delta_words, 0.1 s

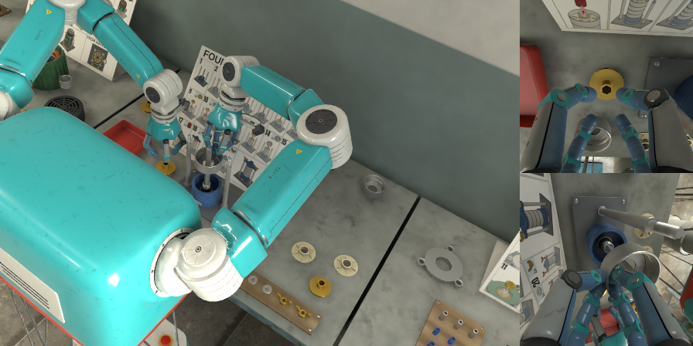R 1 846 837, -18 96 -23, -96 -23 -18, 4, tips 0 -9 123, 8 0 124, 0 9 123, -9 0 123. L -134 932 897, 0 100 0, 97 0 24, 33, tips 0 23 123, 23 0 123, 0 -23 123, -23 0 123. Base. Camera 1004, 9 74 67, 99 -13 0

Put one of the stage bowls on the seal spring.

R down 40 near 1 close 4t500507496i490499494m498491495r512499493 L right 0 close 1t500500500i500500500m500500500r500500500
